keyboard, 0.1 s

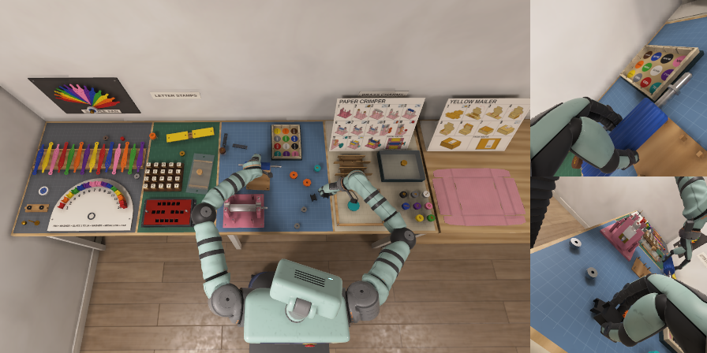R 296 1333 433, 0 100 0, -100 0 9, 18, tips 13 23 104, 20 54 105, 5 54 105. L -34 1314 574, 0 100 0, -3 0 -100, 29, tips 13 -18 104, 20 -59 105, 5 -59 105. Base. Camera 1420, 0 93 37, 100 0 0

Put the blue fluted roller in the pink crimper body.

R> d4 r11 s3 e4 x15 L> a8 r9 s21 x15
